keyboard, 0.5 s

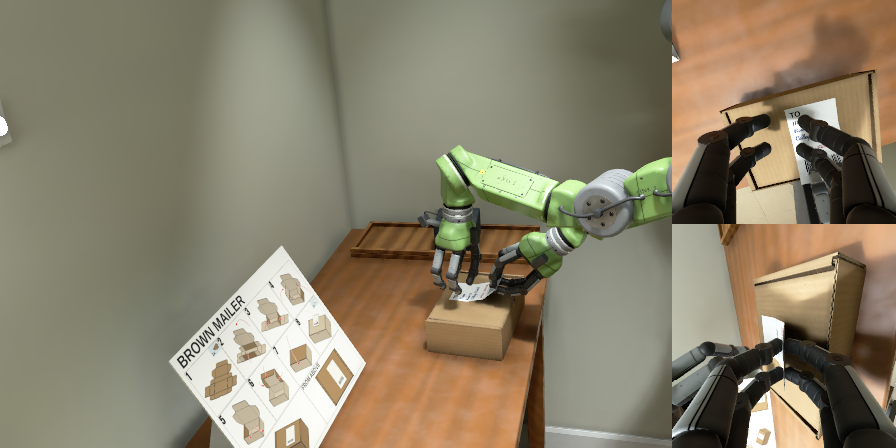R 258 754 1419, -70 64 31, 59 77 -26, 0, tips 19 -7 146, 18 6 146, -18 7 146, -18 -7 146. L 167 738 1411, -6 100 6, 64 -1 77, 30, tips 19 23 147, 18 -23 146, -18 -22 146, -18 23 147. Base. Camera 1638, -4 38 92, 99 12 0

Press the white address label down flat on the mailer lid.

L> d16 f37 w10 k3 q5 l3 x1
